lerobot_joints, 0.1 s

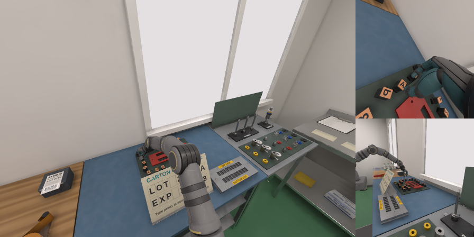R joints 12 51 18 74 4 23 -30, 651 54 82, 0 0 -100, 92 39 0, 16, tips 13 19 104, 13 58 105, 5 37 62. Torso joints 587. Base. Head -26 31. Camera 21 119 742, 77 -38 -52, -45 -90 0
{"j1.pos": 11.7, "j2.pos": 50.7, "j3.pos": 18.4, "j4.pos": 74.3, "j5.pos": 3.8, "j6.pos": 22.5, "j7.pos": -29.9, "grip.pos": 20, "thumb_x.pos": 13.0, "thumb_y.pos": 18.8, "thumb_z.pos": 104.2, "index_x.pos": 13.3, "index_y.pos": 58.5, "index_z.pos": 104.9, "middle_x.pos": 4.9, "middle_y.pos": 36.8, "middle_z.pos": 61.6, "t1.pos": 587.0, "forward.pos": 0.0, "left.pos": 0.0, "turn_left.pos": 0.0, "pan.pos": -26.4, "tilt.pos": 31.3}

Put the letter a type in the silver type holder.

{"j1.pos": 12.9, "j2.pos": 52.2, "j3.pos": 20.0, "j4.pos": 74.7, "j5.pos": 3.8, "j6.pos": 21.4, "j7.pos": -32.1, "grip.pos": 0, "thumb_x.pos": 13.1, "thumb_y.pos": 21.8, "thumb_z.pos": 104.2, "index_x.pos": 13.3, "index_y.pos": 56.5, "index_z.pos": 104.9, "middle_x.pos": 4.9, "middle_y.pos": 36.8, "middle_z.pos": 62.6, "t1.pos": 587.1, "forward.pos": 0.0, "left.pos": -0.1, "turn_left.pos": 0.0, "pan.pos": -26.4, "tilt.pos": 31.3}
